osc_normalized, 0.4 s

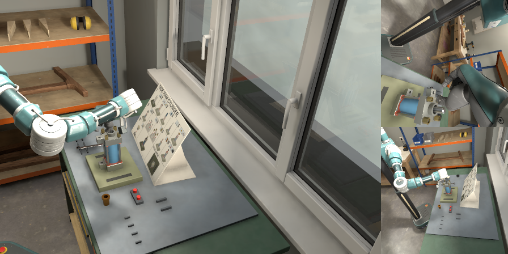R 318 -432 1055, 38 28 -88, -50 87 6, 12, tips 15 28 125, 15 66 126, 6 43 75, -10 40 66, -21 39 60. Base. Camera -694 -1205 1920, 77 31 -56, 40 -91 6

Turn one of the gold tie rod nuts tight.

[0.156, 0.029, -0.115, 0.129, -0.291, 0.182, 0.75, 0.000, 0.000, 0.000, 0.000, 0.000, 0.000, 0.000, 0.000, 0.000, 0.000, 0.000, 0.000, 0.000, 0.000, 0.000, 0.000, 0.000, 0.000]
